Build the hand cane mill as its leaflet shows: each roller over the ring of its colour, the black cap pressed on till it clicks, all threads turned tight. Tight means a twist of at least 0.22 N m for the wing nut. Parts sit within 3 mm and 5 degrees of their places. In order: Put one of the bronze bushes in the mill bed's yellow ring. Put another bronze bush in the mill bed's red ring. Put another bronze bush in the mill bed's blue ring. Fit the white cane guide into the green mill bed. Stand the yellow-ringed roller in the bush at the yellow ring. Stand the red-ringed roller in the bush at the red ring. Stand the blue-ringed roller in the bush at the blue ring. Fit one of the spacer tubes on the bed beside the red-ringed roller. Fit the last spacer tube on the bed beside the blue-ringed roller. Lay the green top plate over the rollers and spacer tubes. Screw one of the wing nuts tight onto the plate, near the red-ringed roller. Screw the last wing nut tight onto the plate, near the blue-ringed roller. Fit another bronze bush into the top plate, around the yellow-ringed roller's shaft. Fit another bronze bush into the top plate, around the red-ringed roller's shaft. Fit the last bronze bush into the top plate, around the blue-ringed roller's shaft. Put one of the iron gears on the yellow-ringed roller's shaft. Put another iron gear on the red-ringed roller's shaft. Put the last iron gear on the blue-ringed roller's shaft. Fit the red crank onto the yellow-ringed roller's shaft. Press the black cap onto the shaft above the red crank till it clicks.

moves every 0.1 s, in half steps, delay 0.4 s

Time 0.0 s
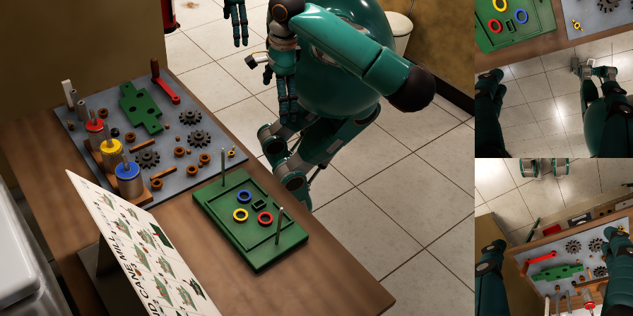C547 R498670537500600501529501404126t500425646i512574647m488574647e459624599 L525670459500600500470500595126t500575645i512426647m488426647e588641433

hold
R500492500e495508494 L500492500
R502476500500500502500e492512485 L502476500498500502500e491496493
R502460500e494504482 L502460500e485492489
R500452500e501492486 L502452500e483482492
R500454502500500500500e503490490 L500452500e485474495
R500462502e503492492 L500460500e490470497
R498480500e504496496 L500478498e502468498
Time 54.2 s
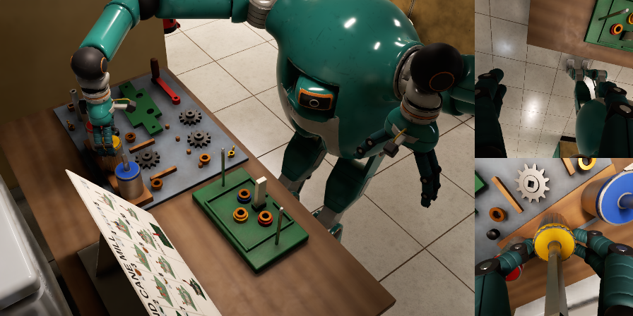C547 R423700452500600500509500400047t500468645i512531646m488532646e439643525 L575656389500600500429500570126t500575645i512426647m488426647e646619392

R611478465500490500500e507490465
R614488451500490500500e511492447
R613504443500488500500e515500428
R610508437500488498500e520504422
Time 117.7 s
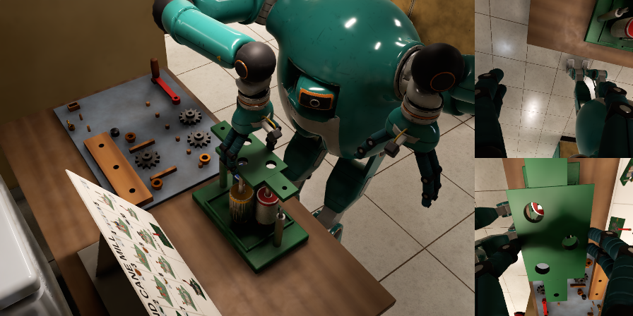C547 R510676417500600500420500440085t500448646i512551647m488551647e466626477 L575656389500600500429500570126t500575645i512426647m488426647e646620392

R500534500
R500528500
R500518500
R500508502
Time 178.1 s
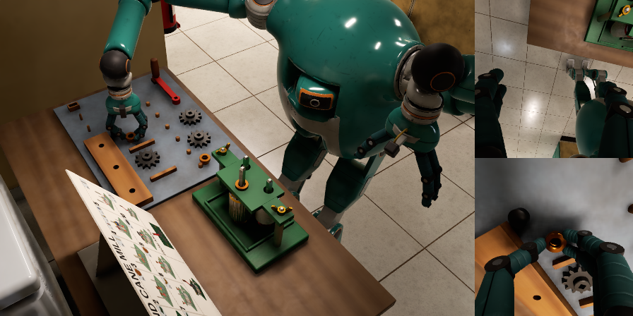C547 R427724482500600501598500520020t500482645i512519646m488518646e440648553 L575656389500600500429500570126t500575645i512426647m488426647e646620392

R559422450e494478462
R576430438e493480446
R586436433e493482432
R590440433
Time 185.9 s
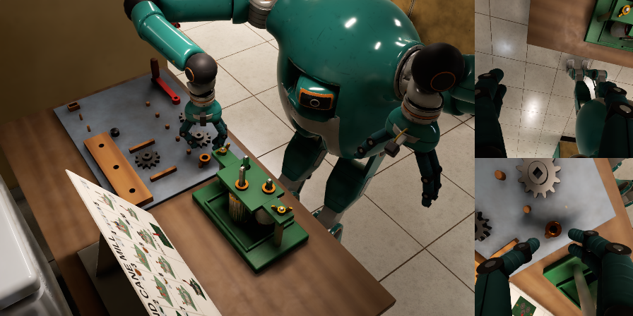C547 R481713463500600501600500506038t500472645i512527646m488527647e438649524 L575656389500600500429500570126t500575645i512426647m488426647e646620392

R498528498e500508498
R500540500
R500542500
R500536500
R500526500
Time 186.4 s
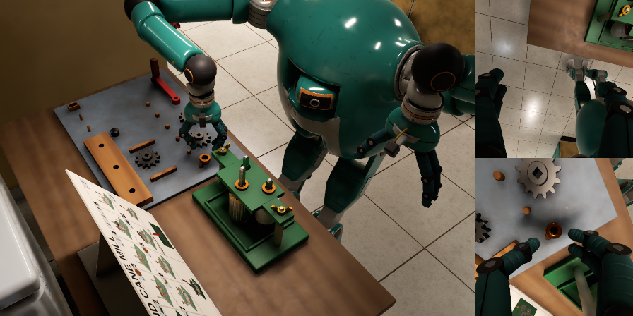C547 R481715463500600500600500506038t500472645i512527646m488527647e438650524 L575656389500600500429500570126t500575645i512426647m488426647e646620392

R500514500
hold
hold
Rt500504500i500496500m500496500
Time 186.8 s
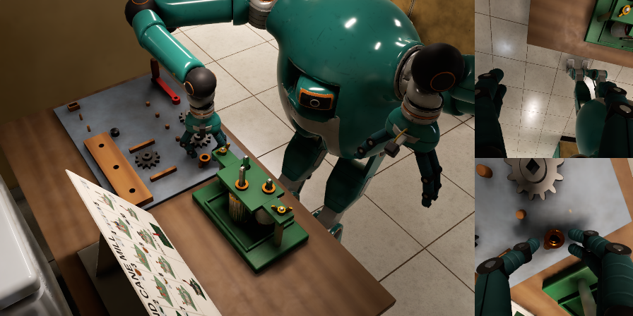C547 R481723463500600501600500506038t500472645i512527646m488527647e439654524 L575656389500600500429500570126t500575645i512426647m488426647e646620392

Rt500505500m500495500
Rt500505500i500496500m500495500
Rt500505500i500496500m500495500
Rt500505500i500496500m500495500
Rt500505500i500496500m500495500
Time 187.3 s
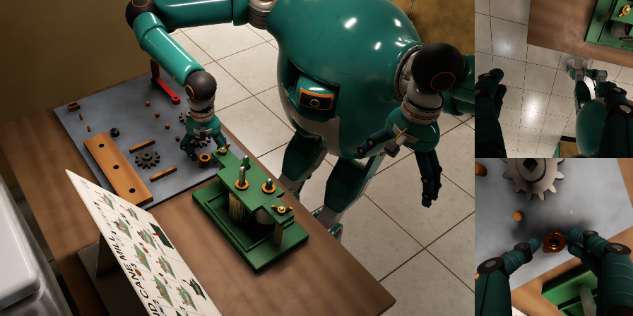C547 R481724463500600500600500506032t500475645i512524646m488525647e439654524 L575656389500600500429500570126t500575645i512426647m488426647e646620392

Rt500505500i500496500m500495500
Rt500502499i500499499m500498499
Rt500508497i500495498m500494498
Rt500513494i500490496m500490496
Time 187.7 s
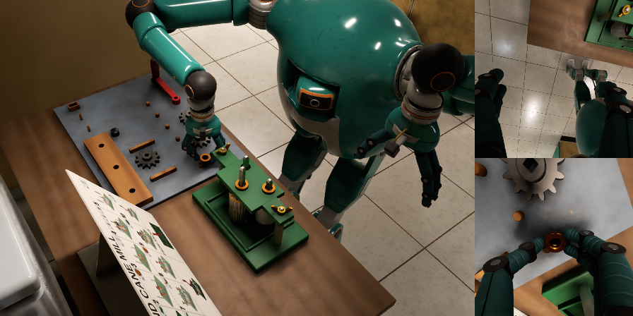C547 R481724463500600500600500506023t500480646i512521646m488520647e439654524 L575656389500600500429500570126t500575645i512426647m488426647e646620392

R500496500t500515494i500489497m500489496
R500476500i500489497m500489496
R502452498m500489496
R506428495
R511410493500498502500
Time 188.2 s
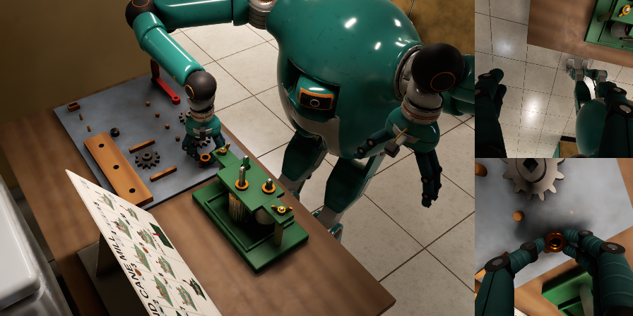C547 R481724463500600501600500506020t500482645i512520646m488518646e439654524 L575656389500600500429500570126t500575645i512426647m488426647e646620392

R524396482500496500500
R537388470500496500500e514440454
R544388457500496500500e522438438
R549398445500496500500e531444425
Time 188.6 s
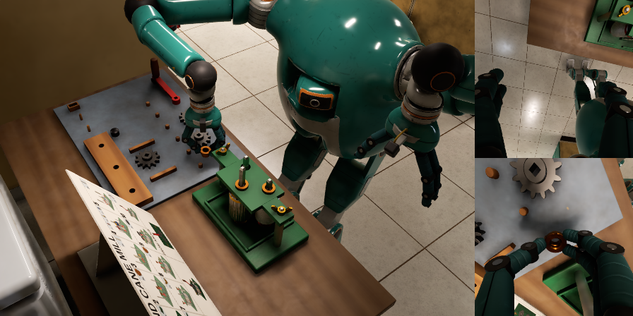C547 R482712462500600500600500506020t500482645i512519646m488518646e439646523 L575656389500600500429500570126t500575645i512426647m488426647e646620392

R557426424502496498500e539462408
R561454410500496498500e550476397
R560482412500496500500e551488407
R553496424
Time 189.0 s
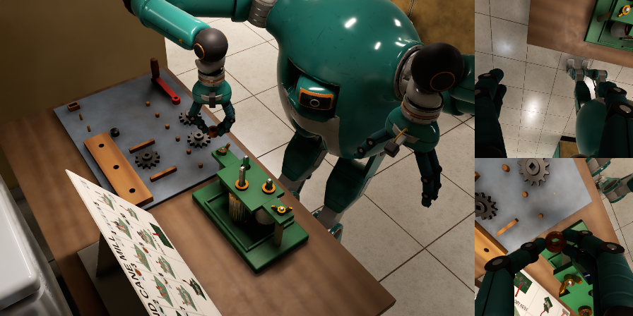C547 R490688455500600500600501509020t500482645i512519646m488518646e443634510 L575656389500600500429500570126t500575645i512426647m488426647e646620392

R541502444498498500500
R526506461
R514502479
hold
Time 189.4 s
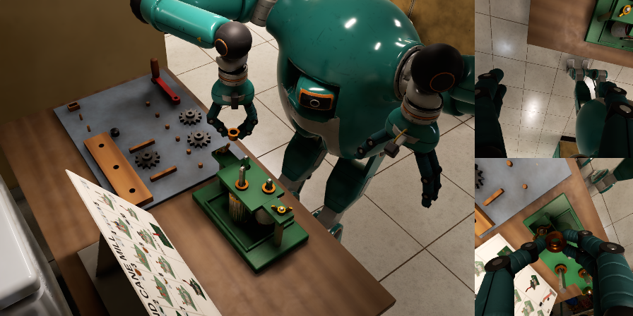C547 R502679436500600501599500512020t500482645i512519646m488518646e454630489 L575656389500600500429500570126t500575645i512426647m488426647e646619392

hold
hold
hold
hold
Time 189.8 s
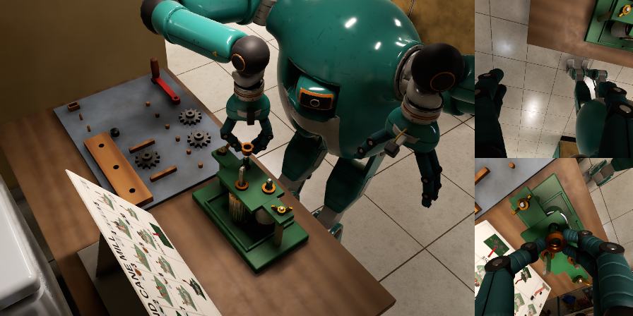C547 R508680429500600500599500513020t500482645i512519646m488518646e458631484 L575656389500600500429500570126t500575645i512426647m488426647e646619392

R496502500
R494506501502500500500
R496508500
R500508500
R502510500
